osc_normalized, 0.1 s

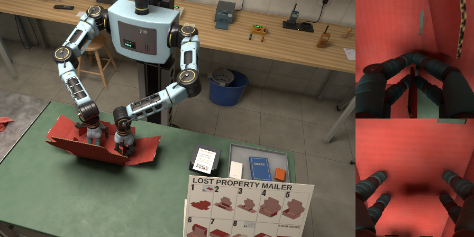R 522 -29 838, -1 5 -100, -98 -19 0, 75, tips 19 -46 131, 19 45 131, -19 45 131, -19 -45 131. L 528 113 853, 4 0 -100, -18 98 -1, 0, tips 19 3 130, 19 -7 131, -19 -7 131, -19 5 128. Base. Camera 1155 529 1882, -65 -19 -74, -33 94 5

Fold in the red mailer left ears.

[0.000, 0.000, 0.000, 0.000, 0.000, 0.000, -0.34, 0.000, 0.000, 0.000, 0.000, 0.000, 0.000, 0.000, 0.000, 0.000, 0.000, 0.000, 0.000, -0.004, -0.010, -0.015, -0.001, 0.012, 0.043, 1.00, 0.000, 0.000, 0.000, 0.000, 0.000, 0.000, 0.000, 0.000, 0.000, 0.000, 0.000, 0.000, 0.000, 0.000, 0.000]
